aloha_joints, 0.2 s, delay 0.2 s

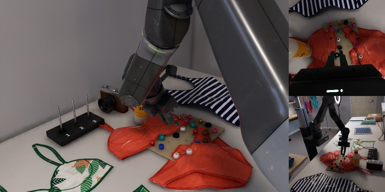R joints 8 55 88 -49 40 -65, 603 -231 82, 5 -49 -87, -99 -10 0, 16. Torso joints 457. Base. Camera 77 274 526, 70 -55 -45, -62 -78 -1
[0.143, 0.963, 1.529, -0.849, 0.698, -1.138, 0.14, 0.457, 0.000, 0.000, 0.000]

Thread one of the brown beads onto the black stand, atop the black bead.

[-0.006, 0.996, 1.343, -0.712, 0.855, -1.228, 0.00, 0.457, 0.000, 0.000, 0.000]
